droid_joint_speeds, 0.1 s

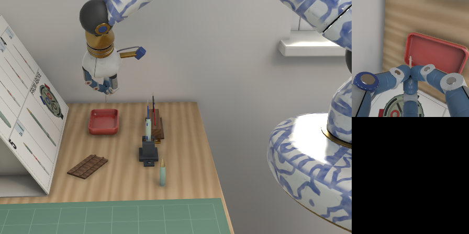R joints -8 53 30 77 -65 64 -50, 654 144 111, 35 -40 -85, -26 83 -50, 0, tips 0 -8 147, 6 4 146, -5 3 145. Torso joints 532. Camera -218 1006 616, 54 -72 -43, -79 -61 2

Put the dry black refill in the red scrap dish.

[-0.07, 0.18, -0.09, -0.13, -0.12, -0.05, 0.05, 1.00, 0.000, 0.000, 0.000, 0.000, 0.000, 0.000, 0.000, 0.000, 0.000, 0.001]
